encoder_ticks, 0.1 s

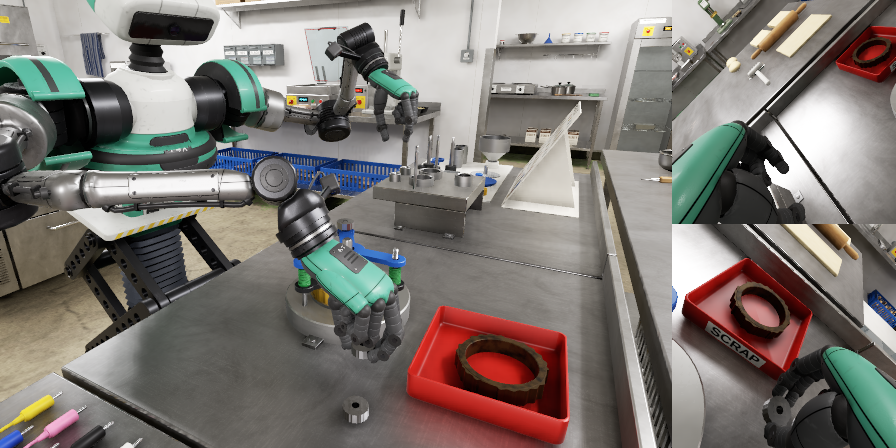R joints 91 36 -82 80 -121 60 -142, 680 -138 53, 0 0 -100, 98 17 0, 23, tips 15 27 125, 23 66 125, 6 64 125, -10 41 61, -21 41 55. L joints 58 66 -15 125 67 -95 35, 489 283 237, 7 -1 -100, -100 6 -7, 20, tips 15 -23 124, 15 -71 126, 6 -44 74, -10 -41 66, -22 -39 59. Torso joints 181. Base. Camera 905 -506 369, -55 76 -35, 81 58 0
3086,2463,1118,2953,676,2728,437,23,15,27,125,23,66,125,6,64,125,-10,41,61,-21,41,55,2712,2798,1872,3466,2812,969,2449,20,15,-23,124,15,-71,126,6,-44,74,-10,-41,66,-22,-39,59,181,0,0,2048

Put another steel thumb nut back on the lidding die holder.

3131,2462,1139,2959,711,2782,420,8,15,34,123,23,63,124,6,61,125,-10,41,61,-21,41,55,2712,2799,1872,3466,2812,970,2449,20,15,-23,124,15,-72,126,6,-44,74,-10,-40,66,-21,-39,59,181,0,0,2048
